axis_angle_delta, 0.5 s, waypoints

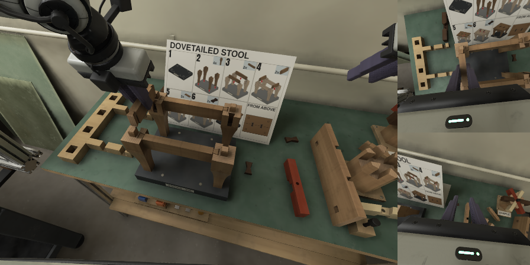R 513 -362 311, 57 -7 -82, -13 -99 0, 35. L 477 153 244, 34 -7 -94, -21 -98 0, 17. Base. Head 2 52. Camera 145 3 552, 62 2 -79, 3 -100 0

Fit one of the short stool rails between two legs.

right position: 0.0 0.0 0.0
left position: 0.0 -0.1 -1.2; rotation: -0.38 -0.87 -0.32 0.1; gripper: 0.0
base: 0.0 0.0 0.0
